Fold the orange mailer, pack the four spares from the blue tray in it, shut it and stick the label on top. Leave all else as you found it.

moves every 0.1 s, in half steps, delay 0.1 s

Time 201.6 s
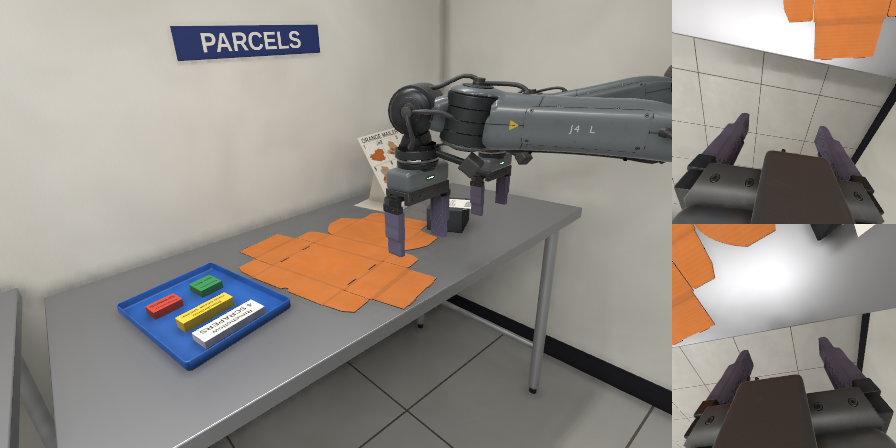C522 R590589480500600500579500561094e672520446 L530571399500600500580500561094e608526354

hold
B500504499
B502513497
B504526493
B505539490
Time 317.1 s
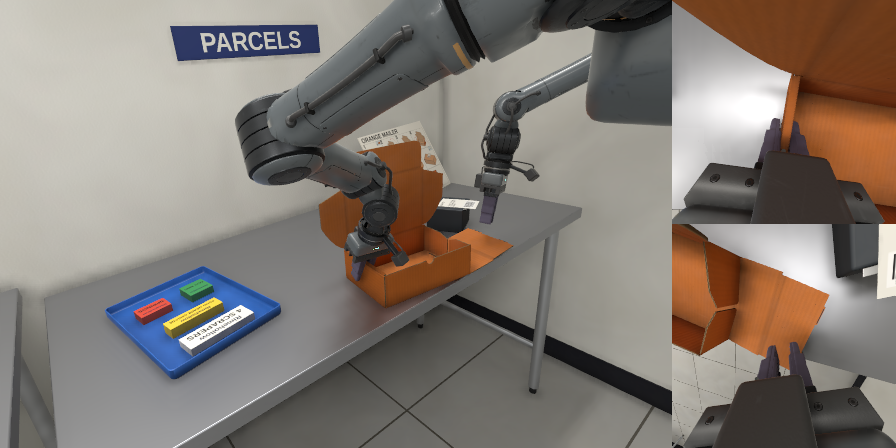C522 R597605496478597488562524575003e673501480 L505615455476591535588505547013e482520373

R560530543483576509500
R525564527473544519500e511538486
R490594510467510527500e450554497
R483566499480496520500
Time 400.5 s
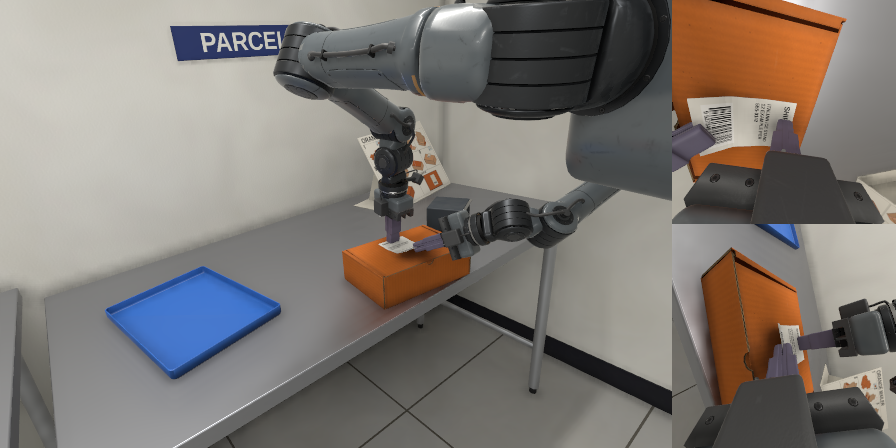C522 R539600456424542549477412541000e661559458 L528603475498599515452486587000e492497414

hold
hold
hold
R501496498500500500514
R501494498
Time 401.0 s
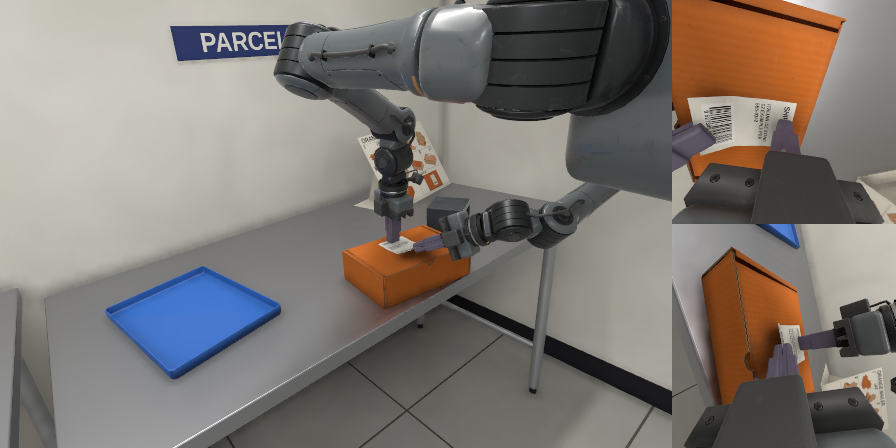C522 R539600456424543549477412541000e661559458 L528603475498599514452486587000e492497414

R501494498
R501494496
R508492486
R517488475 L500508497
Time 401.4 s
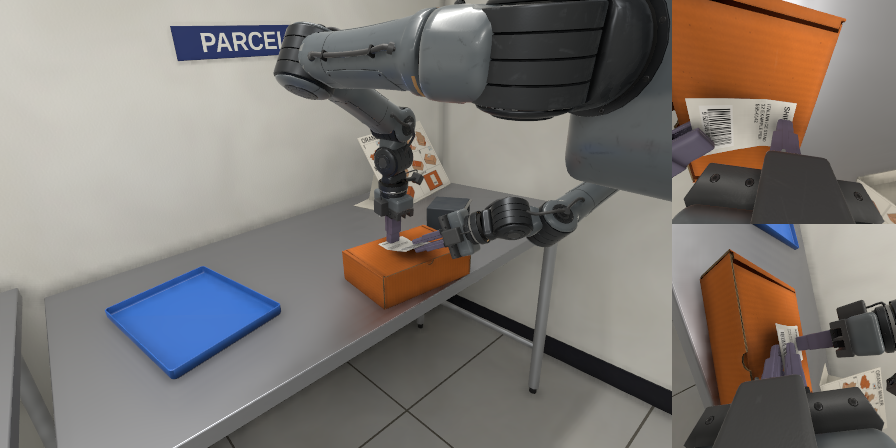C522 R540598455424542549477412541014e661559458 L528603475498599514452486587000e492497414

R533480460 L503498492
R549472449500500500540 L509488482
R562468452500500500540 L520488460500500500500
R570464461500500500532e526502495 L526494449
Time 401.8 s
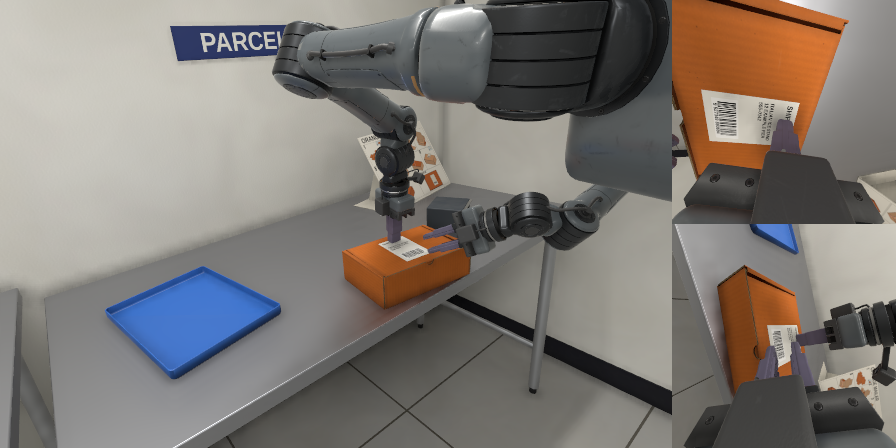C522 R548593446424543549477412541036e665560457 L530602472498599514452486587000e490496413

R577462466e541516479 L520510465
R573464470e558536454 L509520489
R545478484500502500500e543530460 L501518498
R515492497 L501508498
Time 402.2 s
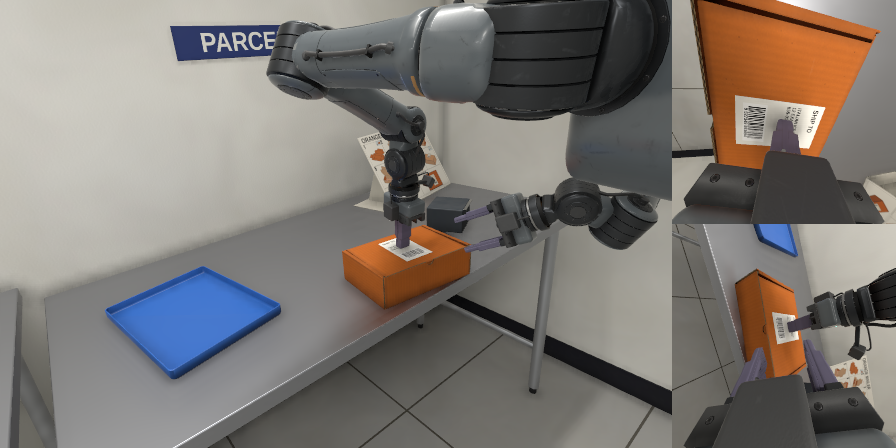C522 R564585438424543549476412541059e675564451 L533603466498599515452486586000e489497412

L503496492
L511486483
L522486461
L528496451
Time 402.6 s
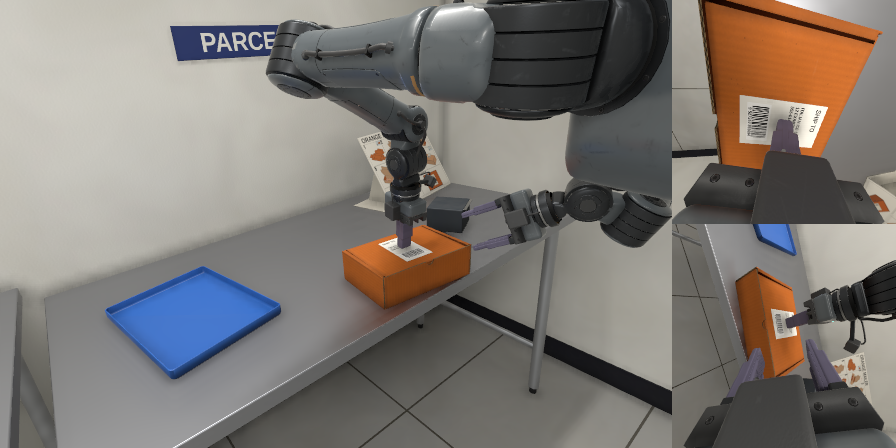C522 R564585439424543549477412541060e675565451 L535602463498599515452486587000e488495411

L518512466
L507522488
L500518500
hold
